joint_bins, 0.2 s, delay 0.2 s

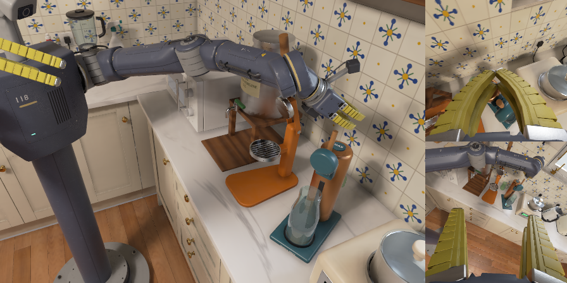R joints 100 37 -37 103 -102 105 -40, 495 -105 605, 25 80 -55, 96 -15 22, 110. L joints 109 16 -106 33 85 -91 -85, 912 412 425, 53 63 -57, 77 -64 0, 0. Camera 1059 -328 849, -51 62 -60, 77 64 2

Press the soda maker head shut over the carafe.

128 128 128 128 128 128 128 255 126 132 120 141 129 130 140 3
